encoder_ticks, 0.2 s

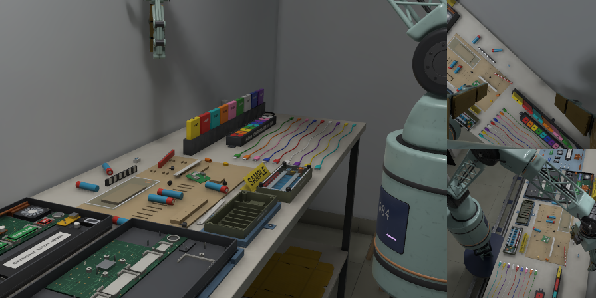R joints 48 37 84 0 58 -48, 601 -633 1128, 0 0 -100, 0 -100 0, 176. Torso joints 156. Base. Camera 713 981 1299, -19 -94 -28, -98 19 2
2593,2471,3009,2047,2711,1503,176,156,0,0,2048

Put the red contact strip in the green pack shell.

2593,2473,3008,2048,2712,1503,176,156,-5,-7,2056
